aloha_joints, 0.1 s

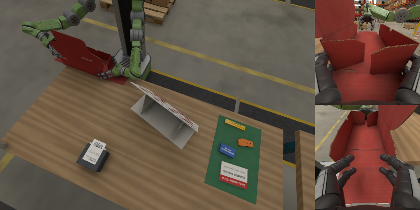R joints 23 26 35 45 135 -159 73, 585 -195 853, 2 87 -49, 100 -2 2, 60, tips 18 -38 147, 18 38 146, -18 38 146, -18 -37 147. L joints 21 25 42 18 133 -143 47, 584 144 831, -2 -98 -19, -100 2 0, 126, tips 18 93 132, 18 -89 137, -18 -88 138, -18 94 135. Torso joints 537. Base. Camera 1162 740 1716, -43 -12 -89, -36 93 4
[0.364, 0.438, 0.733, 0.321, 2.314, -2.498, 0.821, 1.00, 0.018, 0.093, 0.132, 0.018, -0.089, 0.137, -0.018, -0.088, 0.138, -0.018, 0.094, 0.135, 0.410, 0.456, 0.613, 0.794, 2.350, -2.780, 1.280, 0.47, 0.018, -0.038, 0.147, 0.018, 0.038, 0.146, -0.018, 0.038, 0.146, -0.018, -0.037, 0.147, 0.537, 0.000, 0.000, 0.000]

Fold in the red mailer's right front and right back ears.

[0.365, 0.440, 0.729, 0.320, 2.317, -2.498, 0.817, 1.00, 0.018, 0.086, 0.136, 0.018, -0.061, 0.149, -0.018, -0.055, 0.149, -0.018, 0.048, 0.152, 0.402, 0.456, 0.633, 0.764, 2.367, -2.823, 1.309, 0.48, 0.018, -0.038, 0.147, 0.018, 0.038, 0.146, -0.018, 0.038, 0.146, -0.018, -0.038, 0.146, 0.536, 0.000, 0.000, 0.000]
